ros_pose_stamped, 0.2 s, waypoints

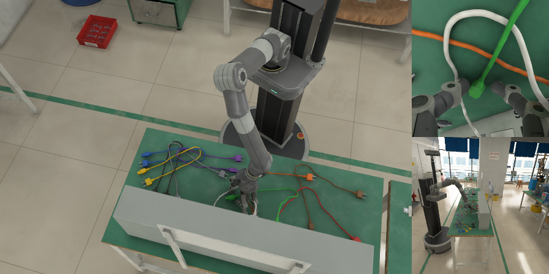R 580 201 806, 39 -16 -91, 41 91 2, 33, tips 0 -29 176, 30 125 157, 0 27 178, -30 125 157. Base. Camera 1091 554 2471, -35 -35 -87, -64 77 -5
pose: {position: {x: 0.5804, y: 0.2013, z: 0.8062}, orientation: {x: 0.206, y: 0.954, z: -0.037, w: 0.213}}
gripper: {position: 0.0329}
thumb: {thumb_x: 0.0000, thumb_y: -0.0295, thumb_z: 0.1760}
index: {index_x: 0.0303, index_y: 0.1249, index_z: 0.1567}
middle: {middle_x: 0.0000, middle_y: 0.0268, middle_z: 0.1780}
ring: {ring_x: -0.0303, ring_y: 0.1250, ring_z: 0.1566}
base: {forward: 0.0000, left: 0.0000, turn_left: 0.000}

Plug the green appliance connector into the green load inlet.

pose: {position: {x: 0.5840, y: 0.1975, z: 0.8060}, orientation: {x: 0.208, y: 0.954, z: -0.035, w: 0.212}}
gripper: {position: 0.0189}
thumb: {thumb_x: 0.0000, thumb_y: -0.0219, thumb_z: 0.1760}
index: {index_x: 0.0303, index_y: 0.1242, index_z: 0.1570}
middle: {middle_x: 0.0000, middle_y: 0.0190, middle_z: 0.1780}
ring: {ring_x: -0.0303, ring_y: 0.1242, ring_z: 0.1569}
base: {forward: 0.0004, left: 0.0000, turn_left: 0.000}
